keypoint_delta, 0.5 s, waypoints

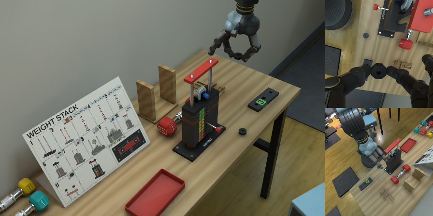R 243 847 1257, -4 100 1, -86 -4 51, 29, tips 0 -27 176, 30 95 177, 0 25 178, -30 94 177. Camera 1186, -3 66 75, 100 4 0

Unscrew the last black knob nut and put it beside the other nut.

R546680501480499501529500509t500508498i500500500m500487496r500500500
